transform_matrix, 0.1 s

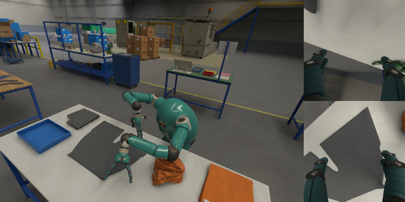R 434 69 159, 0 0 -100, 0 100 0, 126, tips 0 -75 146, 12 74 147, -12 74 147. L 674 363 96, 42 53 -74, -86 49 -13, 126, tips 0 75 145, 12 -74 147, -12 -74 147. Base. Camera 801 935 909, -44 -78 -45, -88 48 5
right matrix: -1.000 0.000 0.002 0.434 0.000 1.000 0.000 0.069 -0.002 0.000 -1.000 0.159; gripper: 0.126; thumb: 0.000 -0.075 0.146; index: 0.012 0.074 0.147; middle: -0.012 0.074 0.147
left matrix: -0.293 -0.859 0.419 0.674 -0.690 0.494 0.529 0.363 -0.662 -0.134 -0.738 0.096; gripper: 0.126; thumb: 0.000 0.075 0.145; index: 0.012 -0.074 0.147; middle: -0.012 -0.074 0.147
base: 0.000 0.000 0.000

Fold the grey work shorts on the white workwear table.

left matrix: -0.478 -0.806 0.348 0.682 -0.680 0.591 0.435 0.336 -0.556 -0.028 -0.831 0.093
